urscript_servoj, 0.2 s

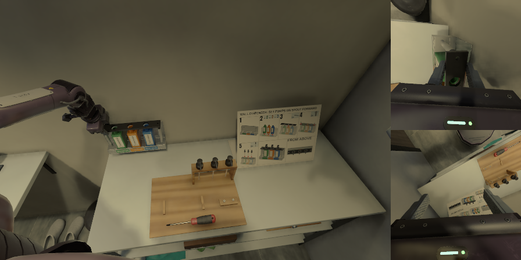R joints -7 146 27 105 -83 56 126, 413 -300 598, 0 0 -100, 0 100 0, 110. L joints 91 68 -116 68 -47 0 26, 558 572 221, 33 14 -93, 86 37 36, 41. Torso joints 923. Base. Head 16 47. Camera 132 24 814, 65 19 -73, 28 -96 0
servoj([-0.1223, 2.5471, 0.4652, 1.8241, -1.4407, 0.9813, 2.2043]) # right
rq_move(0) # right
servoj([1.5803, 1.1920, -2.0192, 1.1804, -0.8239, 0.0029, 0.4555]) # left
rq_move(160) # left
set_torso([0.923])
set_base([0.000, 0.000, 0.0000])
set_head([0.2798, 0.8197])

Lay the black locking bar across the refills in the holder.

servoj([1.5646, 1.1869, -2.0187, 1.1717, -0.8086, 0.0090, 0.4570]) # left
rq_move(183) # left
set_base([0.000, 0.000, -0.0003])
